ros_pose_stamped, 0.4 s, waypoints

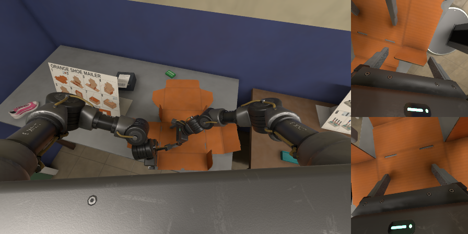R 441 3 18, 4 60 -80, 100 -6 0, 110. L 316 85 82, 13 -11 -98, -99 5 -14, 105. Base. Camera 113 -4 843, 49 -2 -87, -5 -100 0
right_pose: {position: {x: 0.4415, y: 0.0030, z: 0.0184}, orientation: {x: -0.690, y: -0.649, z: -0.233, w: 0.218}}
right_gripper: {position: 0.1100}
left_pose: {position: {x: 0.3162, y: 0.0853, z: 0.0816}, orientation: {x: -0.682, y: 0.726, z: -0.087, w: 0.010}}
left_gripper: {position: 0.1051}
base: {forward: 0.0000, left: 0.0000, turn_left: 0.000}

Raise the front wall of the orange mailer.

right_pose: {position: {x: 0.4416, y: 0.0039, z: 0.0094}, orientation: {x: -0.692, y: -0.649, z: -0.231, w: 0.216}}
left_pose: {position: {x: 0.3754, y: 0.0815, z: 0.1170}, orientation: {x: -0.681, y: 0.728, z: -0.075, w: -0.001}}
left_gripper: {position: 0.0988}
